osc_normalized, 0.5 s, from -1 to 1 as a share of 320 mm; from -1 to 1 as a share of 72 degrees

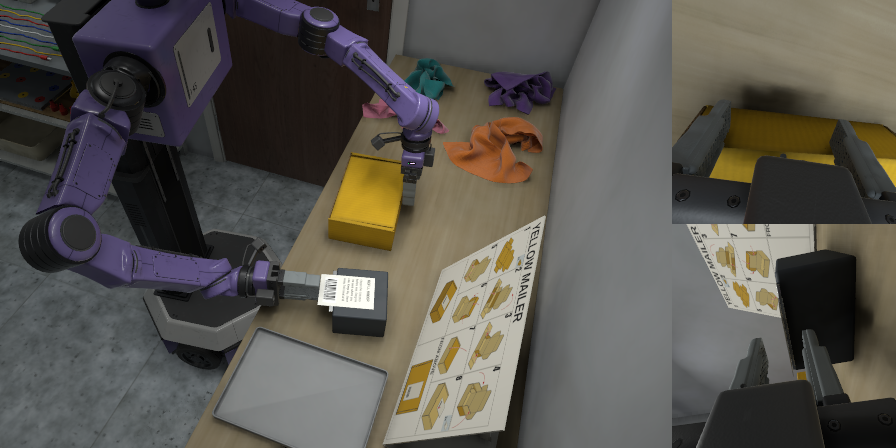R 475 -361 878, 99 13 -2, -2 -1 -100, 34. L 637 -17 871, 7 -11 -99, -4 -99 10, 94. Base. Camera 634 -915 1766, -13 63 -76, 98 22 1

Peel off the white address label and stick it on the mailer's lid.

[0.024, 0.001, -0.004, 0.004, -0.012, 0.002, 0.27, 0.000, 0.000, 0.000, 0.000, 0.000, 0.000, -1.00, 0.000, 0.000, 0.000]
